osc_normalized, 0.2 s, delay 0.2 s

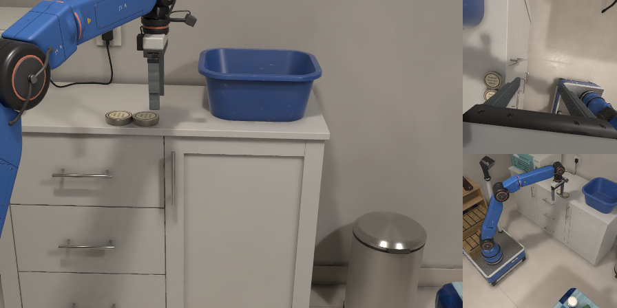R 609 575 138, 0 -1 -100, 0 -100 1, 104. Camera 774 -945 640, 2 92 -39, 100 0 3

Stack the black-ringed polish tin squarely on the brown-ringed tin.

[-0.057, 0.276, -0.047, 0.000, 0.000, 0.000, -0.63]
